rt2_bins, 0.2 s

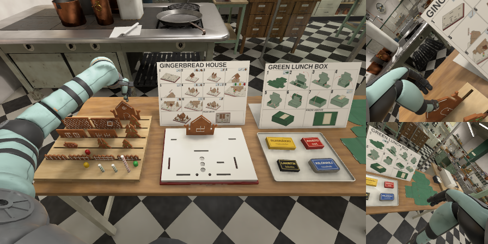R 395 -384 1277, -1 0 -100, 91 -42 -1, 81, tips 13 -10 103, 18 89 104, 3 90 105. L 561 485 1025, 0 0 -100, -93 -37 0, 22, tips 12 -22 105, 18 -56 105, 4 -57 105. Base. Camera 86 31 1485, 65 27 -71, 37 -93 -1

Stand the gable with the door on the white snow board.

0 128 128 128 128 128 128 0 128 128 128 128 128 128 128 128 128 126 150 122 129 129 126 184 128 128 128 128 128 128 128 128 128 128 128 128
